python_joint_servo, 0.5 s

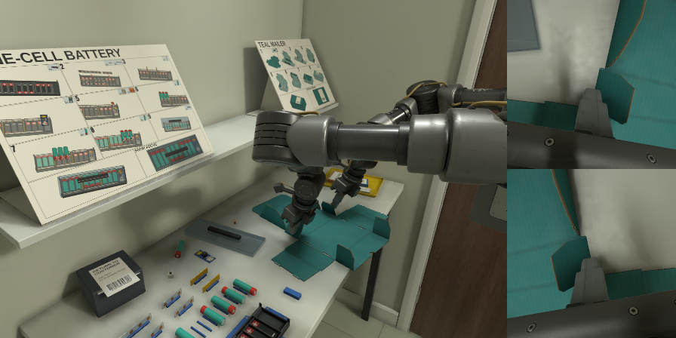R joints 84 7 -113 85 -54 -21 -16, 581 -35 37, 33 13 -93, 5 -99 -12, 0. L joints 86 29 -117 99 -49 -24 -20, 570 192 37, 34 -9 -94, 5 -99 12, 0. Torso joints 773. Base. Camera -9 839 613, 70 -59 -39, -64 -77 0
right.servo_j([1.468, 0.129, -1.980, 1.488, -0.934, -0.372, -0.285])
right.gripper.move(0.000)
left.servo_j([1.500, 0.501, -2.041, 1.729, -0.849, -0.426, -0.354])
left.gripper.move(0.000)
torso.move(0.773)
base.move(0.000, 0.000, 0.000)

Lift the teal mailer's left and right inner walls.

right.servo_j([1.539, 0.346, -2.044, 1.854, -1.085, -0.476, -0.159])
left.servo_j([1.570, 0.774, -2.129, 2.007, -0.917, -0.522, -0.392])
torso.move(0.774)
